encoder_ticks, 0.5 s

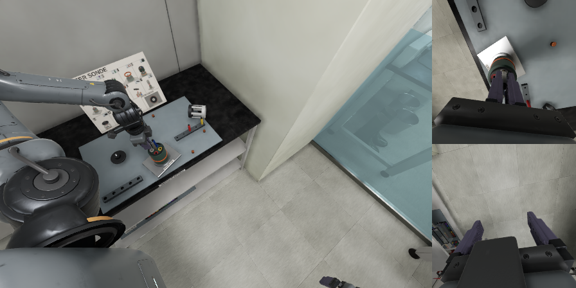R joints 4 1 7 96 1 -100 -8, 455 -300 837, 0 0 -100, 0 -100 0, 94. L joints 61 114 -97 121 -56 -7 70, 178 552 950, 0 0 -100, 42 91 0, 12. Torso joints 507. Base. Head 55 59. Camera 199 55 1624, 29 42 -86, 82 -58 0
2097,2055,2130,3136,2056,910,1957,94,2747,3341,948,3429,1415,1971,2844,12,507,0,0,2048,2670,2724

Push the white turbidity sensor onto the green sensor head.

2097,2055,2130,3136,2056,910,1957,94,2744,3335,940,3423,1426,1969,2842,0,507,0,0,2048,2670,2724
